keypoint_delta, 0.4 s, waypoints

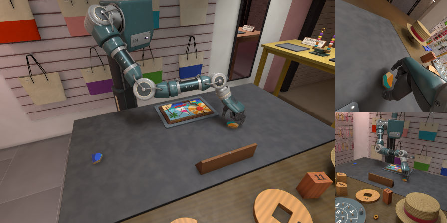R 305 526 663, -1 100 1, 87 1 -50, 46, tips 15 5 124, 15 89 125, 6 44 74, -10 40 66, -22 39 59. Base. Camera 562, -2 58 82, 100 3 0

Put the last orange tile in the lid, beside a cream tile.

R502503495500500502505499493t500499500i500500500m500500500r500500499l500500500 B500500500
